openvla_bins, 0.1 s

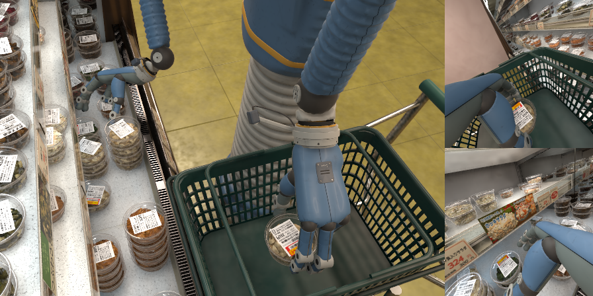R -452 -127 1505, -43 90 10, -80 -43 42, 128, tips 27 -2 198, 42 152 200, 11 152 200, -19 65 106. L 148 189 896, -15 68 72, -26 -73 63, 105, tips 27 -10 198, 42 -142 200, 11 -139 200, -18 -69 90. Camera 1161, 0 -66 -75

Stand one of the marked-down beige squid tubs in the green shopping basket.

122 135 128 127 128 127 214 128 128 128 128 128 128 128 128 128 128 128 128 130 134 137 127 131 133 150 128 128 128 128 128 128 128 128 128 128 128 128
